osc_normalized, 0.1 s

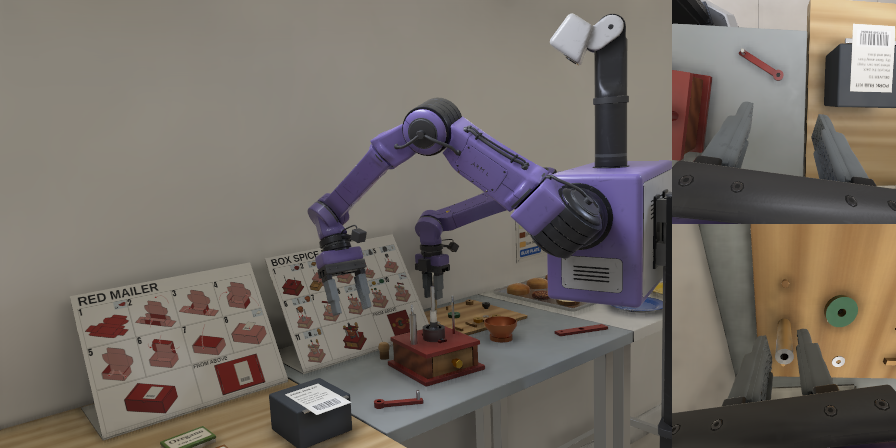R 612 -261 70, 0 0 -100, -98 19 0, 28. L 498 311 200, -36 18 -91, 46 89 0, 60. Base. Camera -265 1341 568, 60 -79 -15, -80 -60 -7

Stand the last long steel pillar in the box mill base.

[0.001, -0.001, -0.003, 0.000, 0.000, 0.000, 1.00, 0.000, 0.000, 0.000, 0.000, 0.000, 0.000, -0.29, 0.000, 0.000, 0.000]
